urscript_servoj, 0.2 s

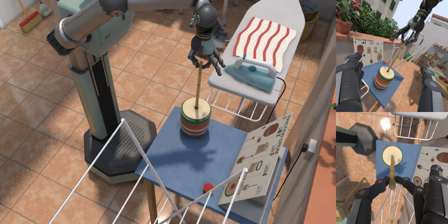R joints 136 -8 -132 63 -73 62 134, 588 0 451, -1 -1 -100, 95 31 -1, 7, tips 0 -12 144, 23 89 140, 0 12 146, -23 82 144. L joints 10 116 -49 135 38 21 -165, 467 259 414, 63 -77 -7, -70 -60 39, 126, tips 0 76 145, 23 -74 147, 0 -74 147, -23 -74 147. Torso joints 793. Base. Camera 1017 -853 1364, -35 50 -79, 83 56 -1
servoj([2.3688, -0.1388, -2.2965, 1.0936, -1.2697, 1.0744, 2.3372]) # right
rq_move(241) # right
set_thumb([0.000, -0.012, 0.144]) # right
set_index([0.023, 0.089, 0.140]) # right
set_middle([0.000, 0.012, 0.146]) # right
set_ring([-0.023, 0.082, 0.144]) # right
servoj([0.1711, 2.0200, -0.8623, 2.3495, 0.6697, 0.3752, -2.8720]) # left
rq_move(0) # left
set_thumb([0.000, 0.076, 0.145]) # left
set_index([0.023, -0.074, 0.147]) # left
set_middle([0.000, -0.074, 0.147]) # left
set_ring([-0.023, -0.074, 0.147]) # left
set_torso([0.793])
set_base([0.000, 0.000, 0.0000])

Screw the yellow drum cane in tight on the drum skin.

servoj([2.3656, -0.1415, -2.2965, 1.0890, -1.2729, 1.0754, 2.3523]) # right
rq_move(255) # right
set_thumb([0.000, 0.007, 0.134]) # right
set_middle([0.000, -0.018, 0.129]) # right
set_base([0.000, 0.000, 0.0005])
